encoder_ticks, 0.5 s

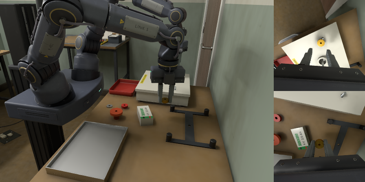R joints 12 43 34 81 -43 73 -73, 538 -172 934, 0 1 -100, 96 26 0, 25. L joints -30 42 -24 74 -4 70 73, 546 117 977, 0 0 -100, 87 -49 0, 42. Torso joints 481. Base. Camera 572 -795 1254, -20 88 -43, 97 22 1
2190,2533,2432,2975,1554,2879,1220,25,1705,2528,1770,2890,2003,2849,2877,42,481,0,0,2048

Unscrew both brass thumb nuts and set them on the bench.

2190,2533,2432,2975,1554,2880,1220,0,1759,2543,1816,2872,1975,2841,2678,42,481,0,0,2048
